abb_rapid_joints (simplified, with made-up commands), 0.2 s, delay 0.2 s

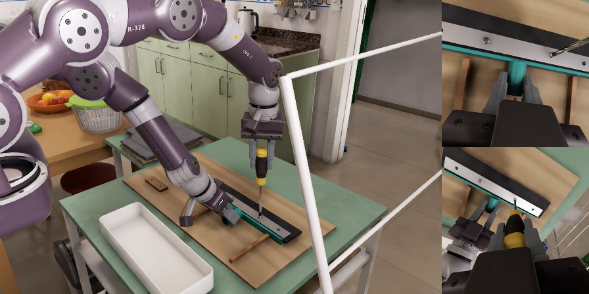R joints 1 58 16 54 0 51 -39, 598 -197 196, 2 0 -100, 62 -78 1, 29. L joints -41 80 19 51 87 -18 -50, 542 -141 31, 56 -8 -82, -2 -100 9, 28. Torso joints 824. Base. Camera 21 -712 616, 59 68 -44, 75 -66 -1
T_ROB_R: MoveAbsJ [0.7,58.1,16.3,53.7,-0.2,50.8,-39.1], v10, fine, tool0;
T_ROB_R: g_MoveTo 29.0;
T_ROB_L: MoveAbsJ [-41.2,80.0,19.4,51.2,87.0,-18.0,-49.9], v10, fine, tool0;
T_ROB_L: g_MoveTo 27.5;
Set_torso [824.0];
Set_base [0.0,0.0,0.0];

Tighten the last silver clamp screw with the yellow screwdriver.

T_ROB_R: MoveAbsJ [0.5,58.4,16.2,53.4,-0.6,51.0,15.2], v10, fine, tool0;
T_ROB_R: g_MoveTo 18.9;
T_ROB_L: MoveAbsJ [-41.2,80.0,19.1,51.5,87.5,-18.0,-50.4], v10, fine, tool0;
T_ROB_L: g_MoveTo 21.3;
Set_base [-0.1,-0.2,0.0];
